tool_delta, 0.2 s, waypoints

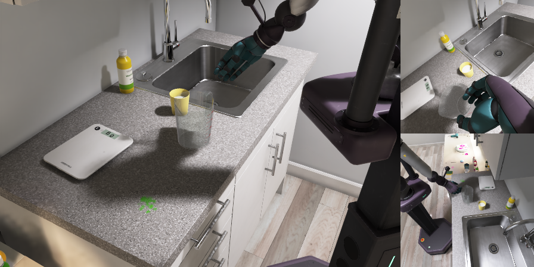R 64 491 965, -64 65 -40, -17 39 90, 31, tips 15 24 124, 21 70 126, 4 70 126, -12 71 122, -27 73 109. Camera 1642, 1 59 81, 100 -1 0

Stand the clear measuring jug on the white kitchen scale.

R482551501492520494501t500500500i500501500m500501500r500500500l500500500
